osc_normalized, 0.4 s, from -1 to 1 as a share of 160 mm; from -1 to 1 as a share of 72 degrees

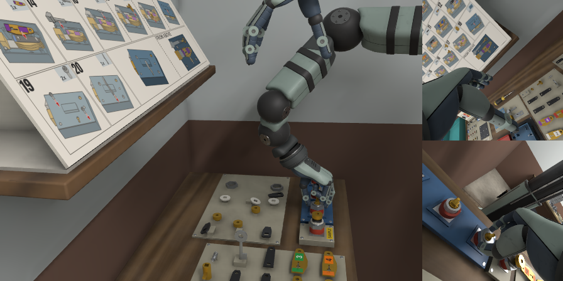R 394 -273 842, 0 0 -100, -98 21 0, 14, tips 14 21 104, 12 59 105, 6 38 53, -9 36 47. L 487 21 1233, 0 0 -100, -100 0 0, 81, tips 13 10 103, 18 -89 104, 3 -89 105, -11 -90 102. Base. Camera 536 586 1320, 10 -93 -34, -99 -9 -6

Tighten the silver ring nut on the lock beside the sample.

[-0.004, 0.003, 0.007, 0.002, 0.002, 0.265, 0.59, 0.001, -0.082, 0.019, -0.010, 0.083, 0.021, 0.000, 0.000, 0.000, 0.000, -0.006, 0.000, 0.001, 0.000, -0.001, 0.000, 0.000, 0.000, -1.00, 0.000, 0.000, 0.000, 0.000, 0.000, 0.000, 0.000, 0.000, 0.000, 0.000, 0.000, 0.000, 0.000, 0.000, 0.000]
